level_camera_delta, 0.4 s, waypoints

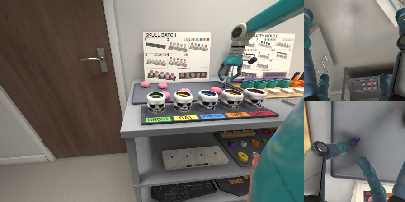R 407 162 544, -1 100 -1, -86 0 52, 20, tips 0 -17 123, 96 0 109, 0 16 123, -93 0 111. L -489 -51 -96, 0 100 0, 75 0 66, 126, tips 0 73 123, 73 0 123, 0 -73 123, -73 0 123. Base. Head -41 29. Camera 214, 0 48 88, 100 0 0

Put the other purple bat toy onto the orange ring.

R501532500501503500501t500500500i500500500m500500500r498500498 L500500500 B500500500
